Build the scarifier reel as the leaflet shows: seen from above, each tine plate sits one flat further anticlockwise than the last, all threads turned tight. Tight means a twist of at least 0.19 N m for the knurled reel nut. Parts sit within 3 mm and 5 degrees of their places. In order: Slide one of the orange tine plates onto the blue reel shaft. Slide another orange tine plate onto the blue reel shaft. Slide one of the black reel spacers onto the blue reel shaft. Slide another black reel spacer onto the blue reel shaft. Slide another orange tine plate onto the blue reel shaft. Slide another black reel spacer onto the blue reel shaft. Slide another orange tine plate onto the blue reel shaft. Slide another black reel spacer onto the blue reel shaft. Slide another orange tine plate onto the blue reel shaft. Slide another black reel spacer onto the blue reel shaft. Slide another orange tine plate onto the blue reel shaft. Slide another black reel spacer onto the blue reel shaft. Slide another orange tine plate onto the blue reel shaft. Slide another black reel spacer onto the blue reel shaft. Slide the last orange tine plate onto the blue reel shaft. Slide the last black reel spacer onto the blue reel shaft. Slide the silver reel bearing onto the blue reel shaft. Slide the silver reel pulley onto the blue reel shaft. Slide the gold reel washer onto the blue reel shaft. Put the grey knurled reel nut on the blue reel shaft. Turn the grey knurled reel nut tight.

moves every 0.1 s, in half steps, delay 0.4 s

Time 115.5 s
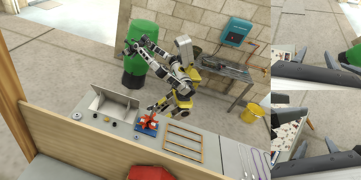C542 R530708597451586487474500597060e584702653 L506697583439568541556500583060e588678506

B512499437
B511499443
B510500449
R499500498 L499500498 B508500457
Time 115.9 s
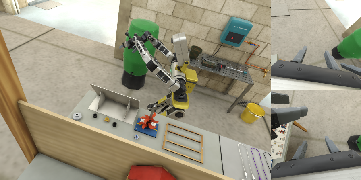C542 R537708626449586498497500600060e602702669 L510697618450568553573500568060e573678525

B506500465
B505500474
R499500498 L501500497 B504500482
L498500497 B502500491
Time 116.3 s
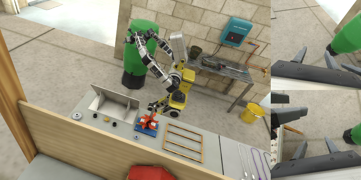C542 R546708646450586507514500599060e619702678 L518697643460568561584500555060e563678542

R499500498 B501500498
B504500501
B509500501
B515500500
